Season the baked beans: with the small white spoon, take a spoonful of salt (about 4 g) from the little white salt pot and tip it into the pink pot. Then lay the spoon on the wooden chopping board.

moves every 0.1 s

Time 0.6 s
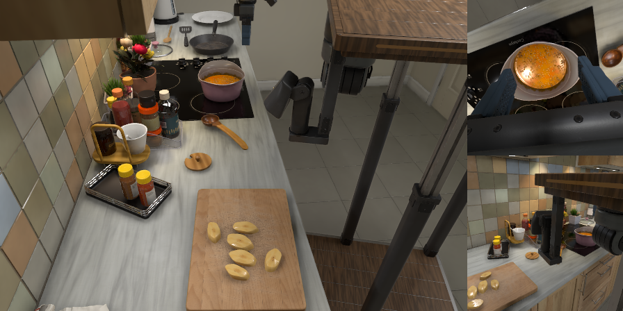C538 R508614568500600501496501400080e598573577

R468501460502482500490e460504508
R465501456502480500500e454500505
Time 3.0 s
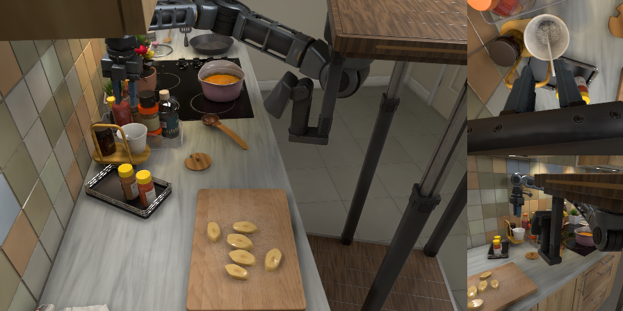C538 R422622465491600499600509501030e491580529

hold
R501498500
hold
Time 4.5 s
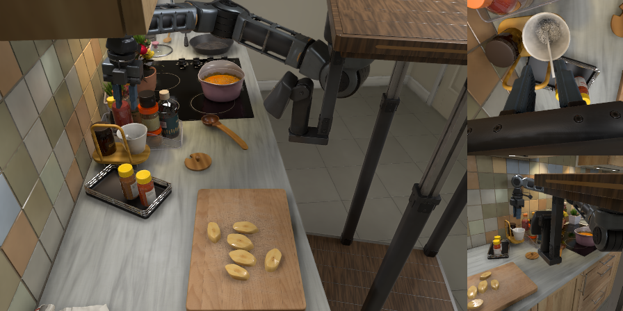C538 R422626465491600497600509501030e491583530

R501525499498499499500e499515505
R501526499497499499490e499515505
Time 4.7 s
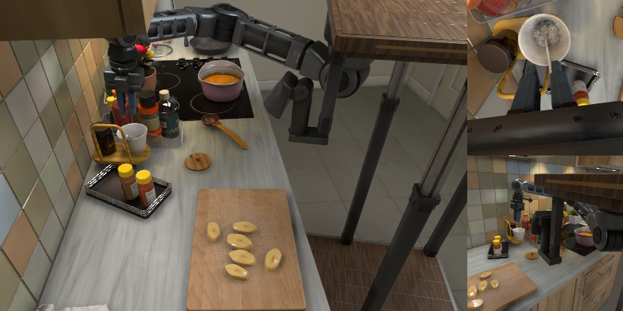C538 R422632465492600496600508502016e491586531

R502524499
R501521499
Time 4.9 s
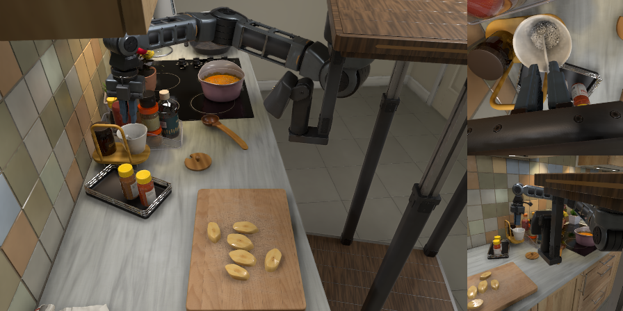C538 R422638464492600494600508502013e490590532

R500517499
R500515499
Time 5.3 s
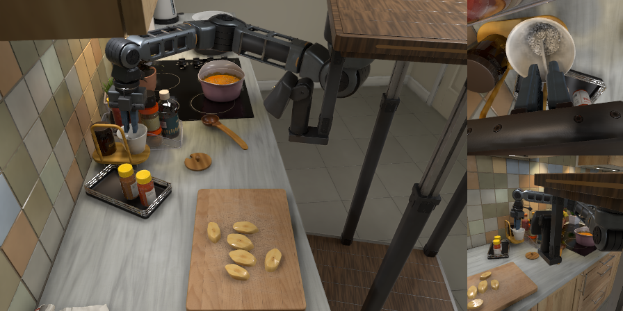C538 R422646464492600494600508502013e490595532

R500511499
R500509499499500500500e500505501
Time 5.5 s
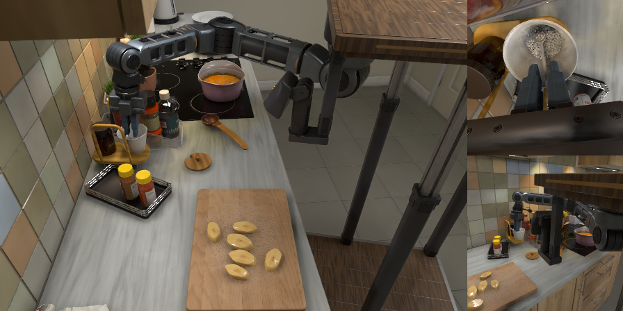C538 R422649464492600494600508502013e490597532

R500506499e500501500
R501503500e500501500
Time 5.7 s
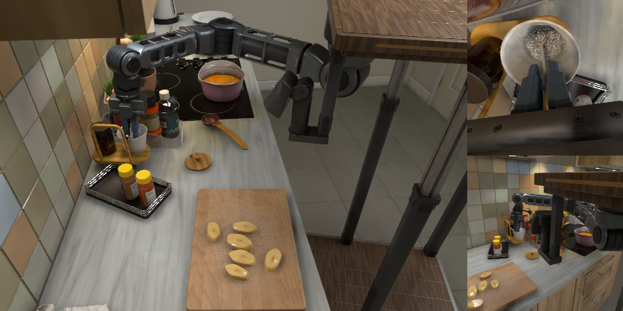C538 R421651463493600493600508502013e490597532

R501501500
hold
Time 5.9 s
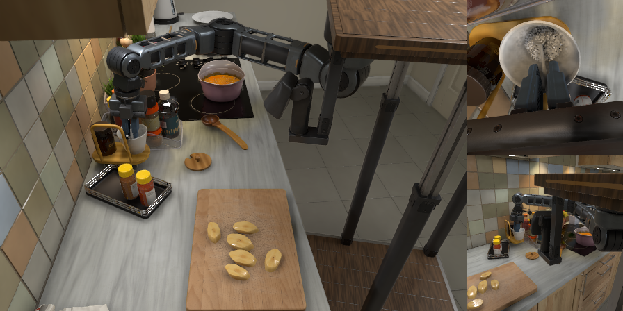C538 R421651463493600494600508502013e490597532

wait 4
R501498499
hold
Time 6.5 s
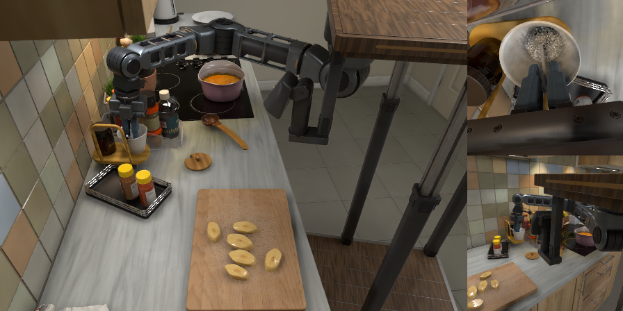C538 R421651463493600493600508502013e489597532

hold
hold
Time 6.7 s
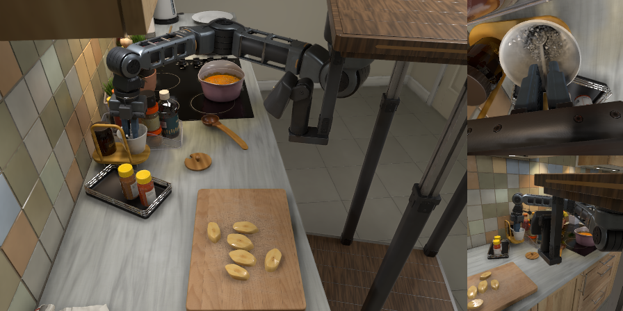C538 R421651463493600493600508502013e489597532

hold
hold
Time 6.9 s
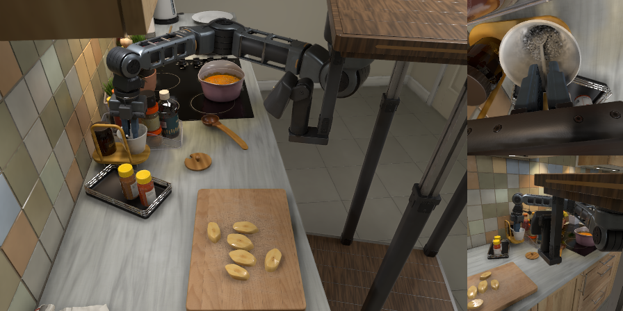C538 R421651463493600493600508502013e489597532

hold
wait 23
R501499500500499500497
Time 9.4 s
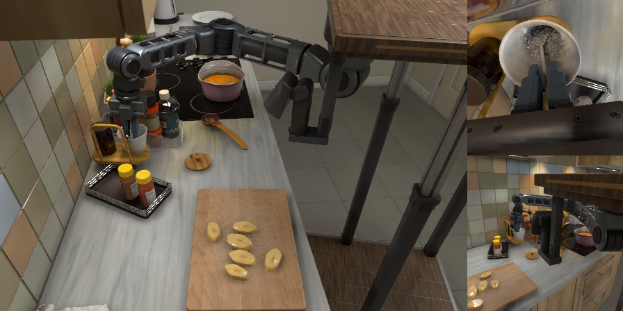C538 R421651463493600493600508502013e489597532

R501499500500499500487
R501499500
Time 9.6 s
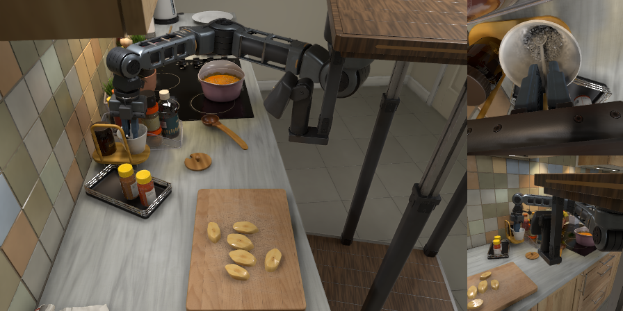C538 R421652463493600493600508503013e489597532

R501499500
hold
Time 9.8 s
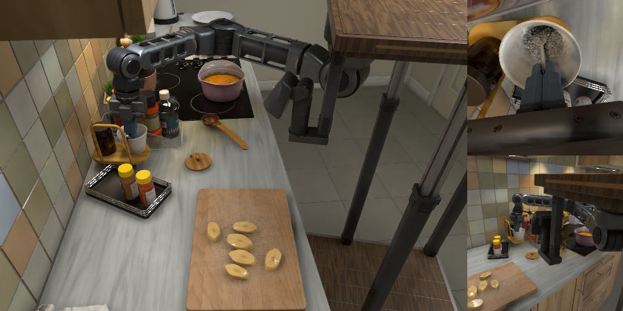C538 R421652463493600493600508503004e489597532

hold
hold
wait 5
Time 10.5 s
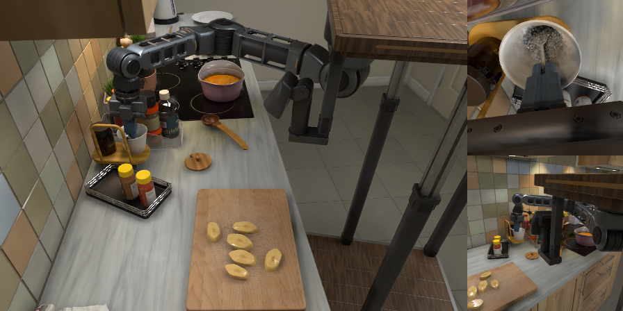C538 R421652463493600493600508503004e489597532

R501497501498500500500
R501494502496500499500
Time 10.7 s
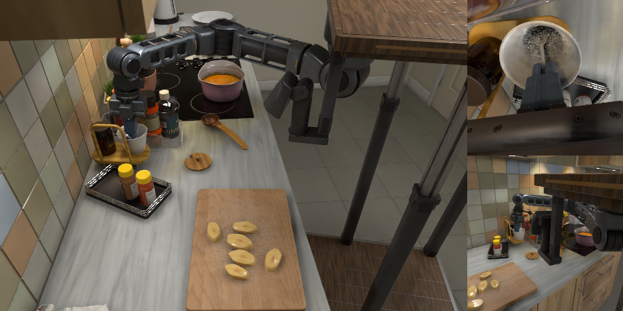C538 R421651464493599491600507503004e490598533

R501489504494500499500
R501485504495499500500
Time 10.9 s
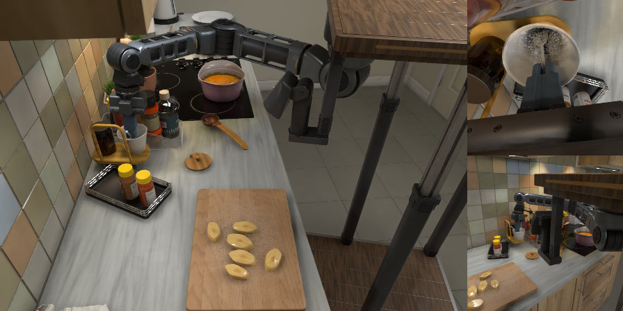C538 R421649465494599487600507503004e490598534

R502483503498491500500
R504485501501481500500
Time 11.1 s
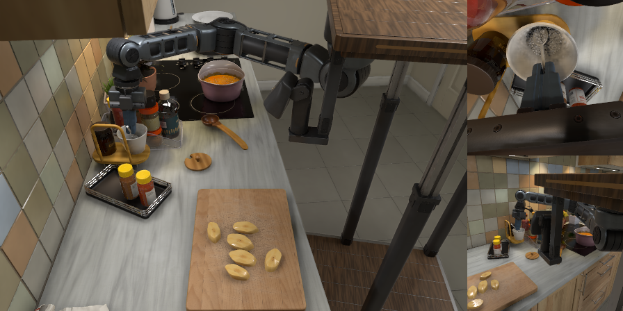C538 R422646465495599486599507512004e491598535

R506491499504473501500e498494495
R507498498505469502500e498495495
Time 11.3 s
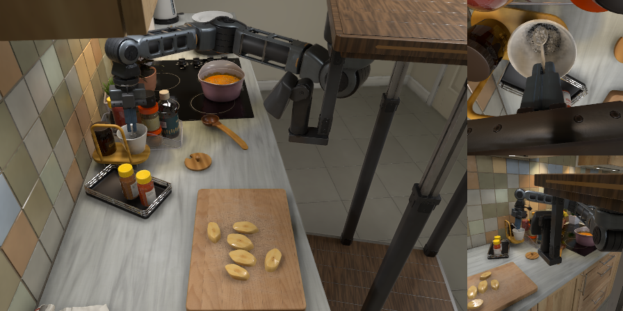C538 R423645465497599488594507534004e491597534

R508503497504467502500
R508506499503469502500
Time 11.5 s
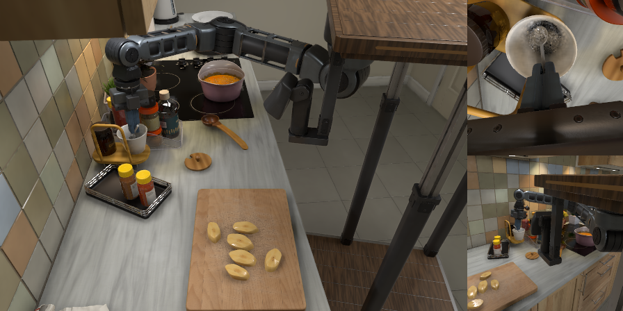C538 R424646464498599490583507556004e490597533

R507508500502477502500
R504509501501486501500
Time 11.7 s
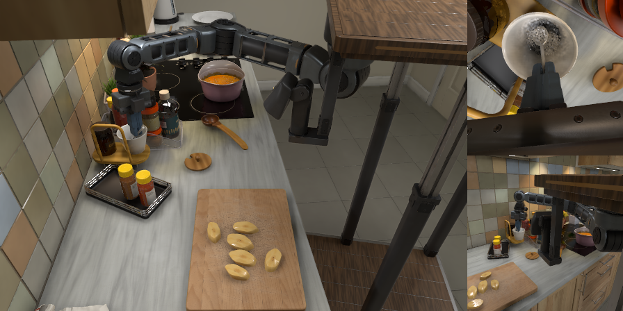C538 R425648464498600491573508567004e490599534

R501508501502493501500
R500505501502498502500
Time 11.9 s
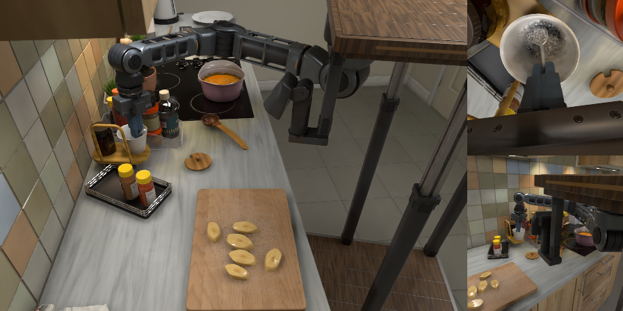C538 R425650464498600492571507571004e490600534

R500503501502500502500
R500502501501501502500
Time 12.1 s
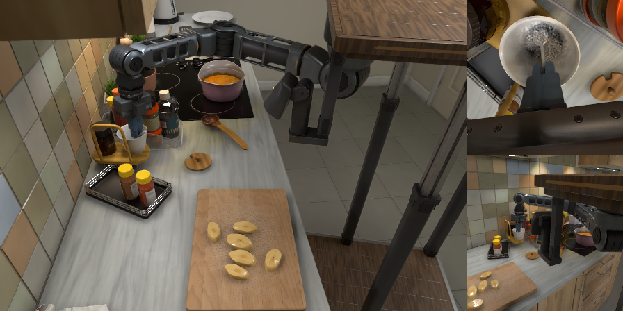C538 R425651465496600493571507570004e490600534

hold
hold
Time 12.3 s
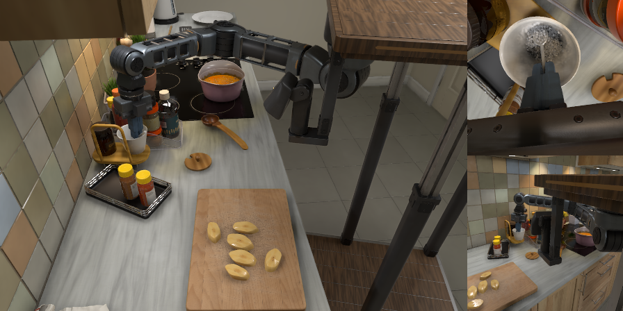C538 R425651465495600493571508570004e490600534

hold
R501499500500500500510
hold
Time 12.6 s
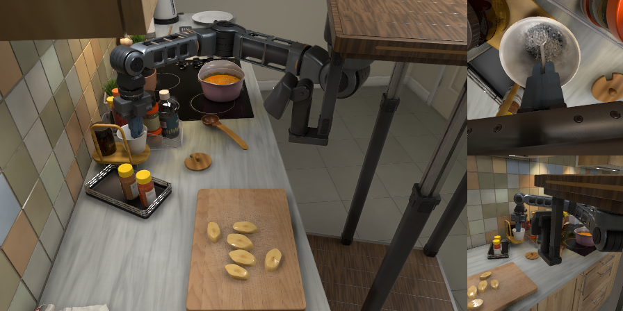C538 R425651465496600493571508570004e490600534

hold
hold
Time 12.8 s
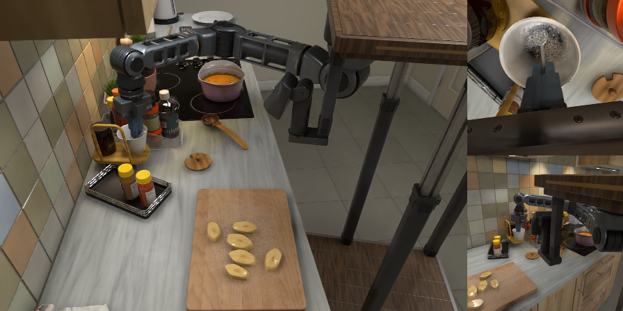C538 R425651465496600493571508570008e490600534

hold
hold
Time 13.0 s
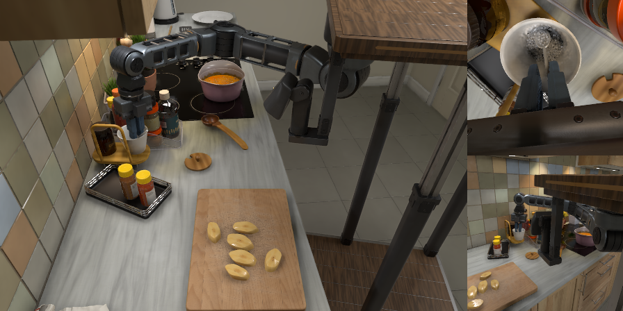C538 R425651465496600493571508570014e490600534

hold
R501494500e501494501
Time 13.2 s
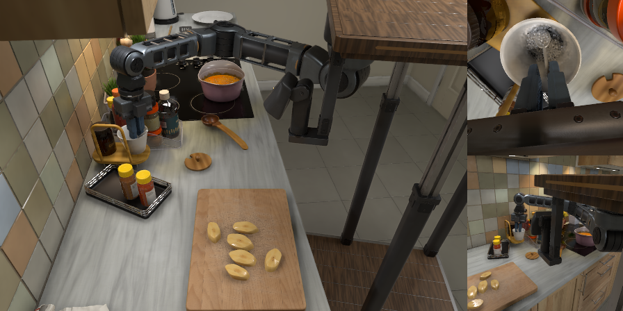C538 R425651465496600493571508570014e490600534

R502489500
R503484500501499501500
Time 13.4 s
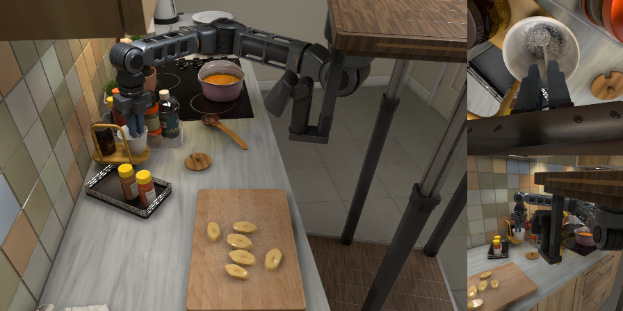C538 R425649465495600494571508570014e491598534

R503482500502499501503
R505482498505499503500
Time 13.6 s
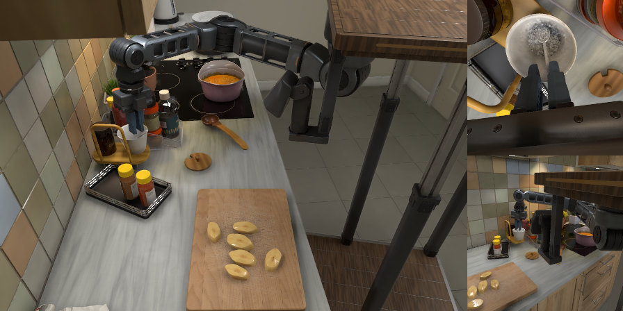C538 R426645465494600496570507571014e491596534

R507486495509499506500
R509490492512498508500
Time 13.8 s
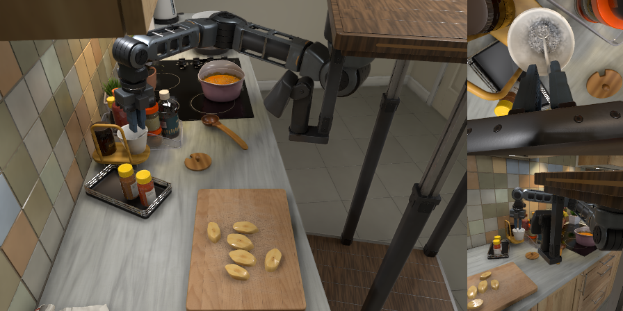C538 R427642463489599503569505572017e490592533

R510492491513498509500
R510495491513498509500e498482488
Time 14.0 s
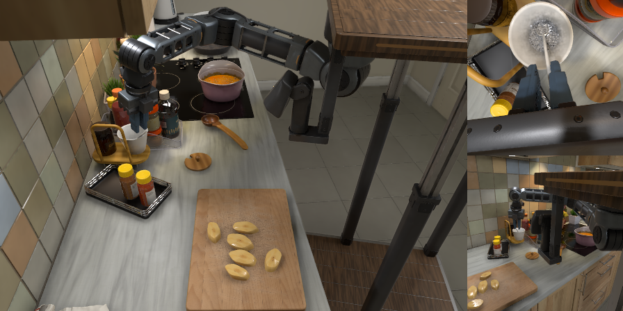C538 R429641461482597513568503574017e490589531

R508497492511498508500e498484488
R505499495507498505500
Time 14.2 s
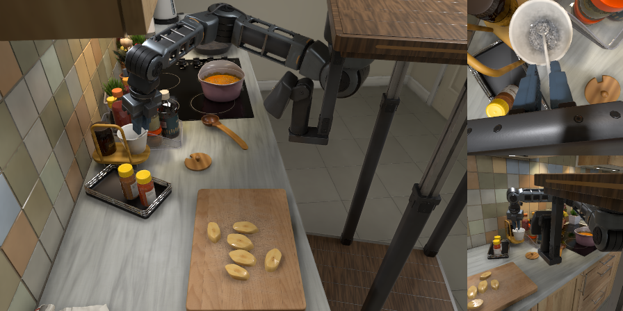C538 R431641460476595520566501575017e489585528

R502502499504499502500
R500504501
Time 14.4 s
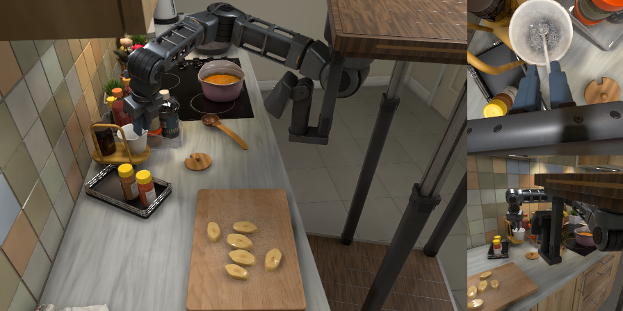C538 R431642460475594522566500575017e489584527

R500503501
R500501501
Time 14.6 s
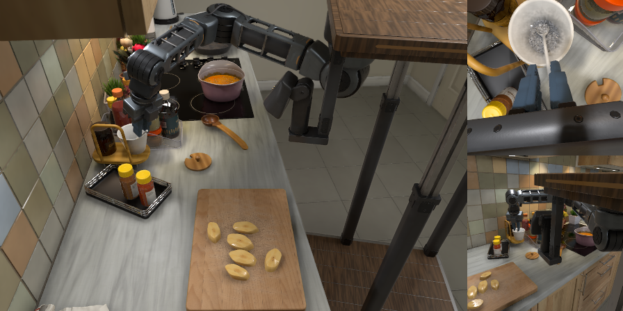C538 R430643460476594522566500575017e489585527

hold
R501499500
hold
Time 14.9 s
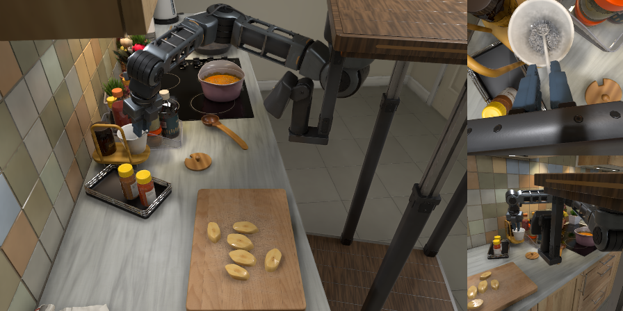C538 R430643460476594522566500575017e489585527

hold
hold
hold
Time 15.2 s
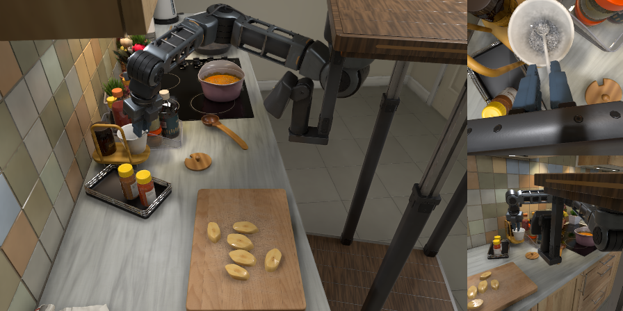C538 R430644460476594522566500575017e489585527

hold
R503498501500499500500
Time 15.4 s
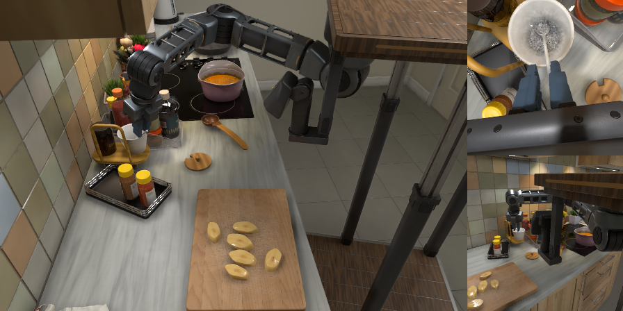C538 R430643460476594522566500575017e489585527

R504499501
R504499500499499500500
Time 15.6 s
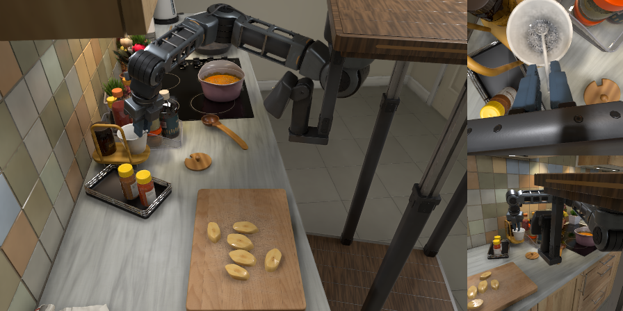C538 R431644460475595522565500576017e489585528

R504499500499498500500
hold
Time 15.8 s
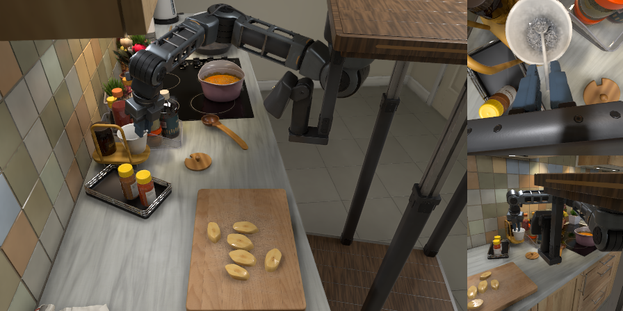C538 R432644460475595520564500577017e489586528

R502499500
R501499500500500500483
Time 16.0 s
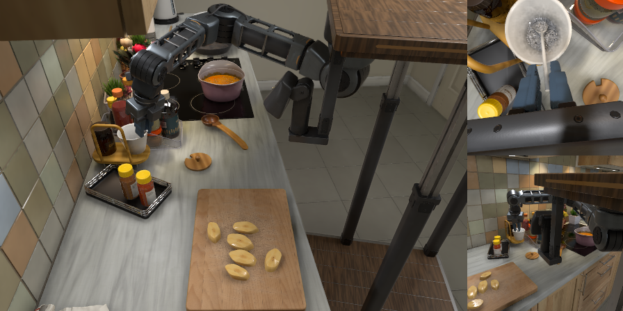C538 R432644460475595520564500577017e489586529

hold
hold
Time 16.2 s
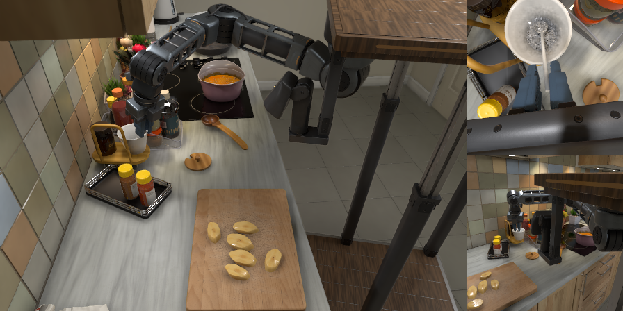C538 R432644460475595520564500577017e489586529

hold
hold
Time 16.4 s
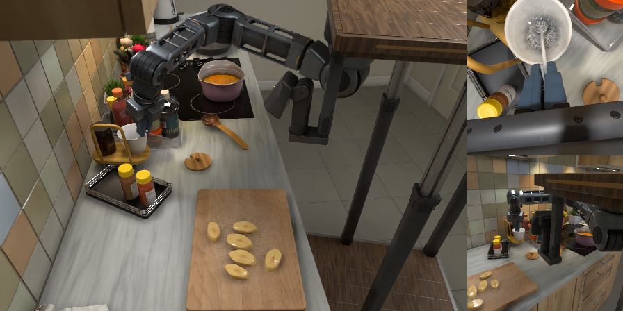C538 R432644460475595520564500577005e489586529

hold
hold
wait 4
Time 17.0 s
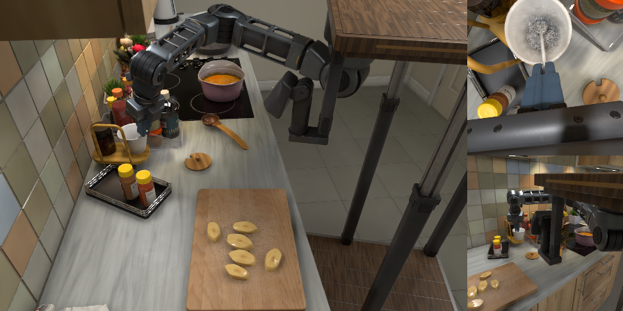C538 R432644460475595520564500577004e489586529

R501496500499501500500
R501494500
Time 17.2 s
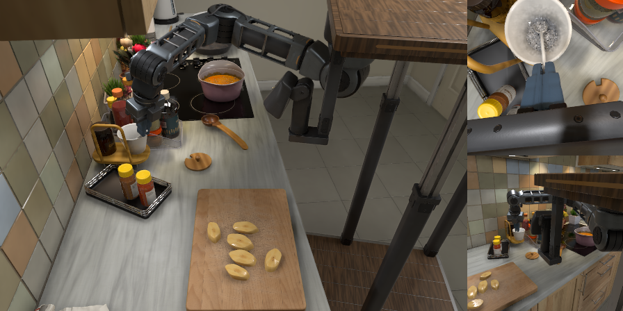C538 R432644460475595520564501577004e490586529

R502492500497502498500
R502490499494502496500
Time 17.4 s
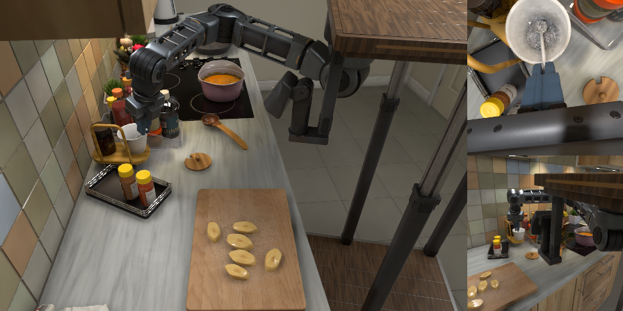C538 R432642460477595519565501576004e490586529

R501490499492502493500
R501491499491502491500
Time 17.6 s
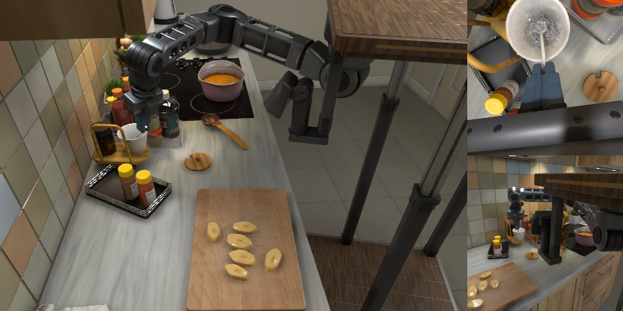C538 R432640460482597513566502575004e490587530

R501492499490502490500
R501494500489501490500e501509505
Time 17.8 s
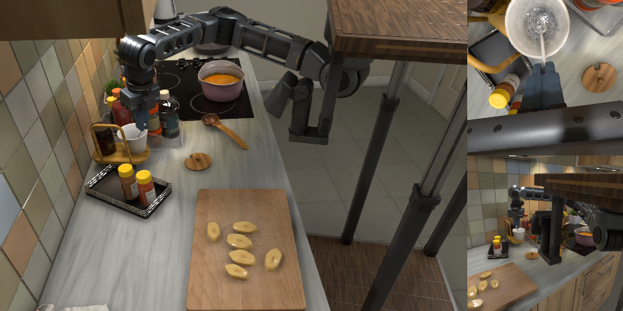C538 R432639460490599506568503573004e490589531

R500498501490502491500e500508503
R499503501492502493500
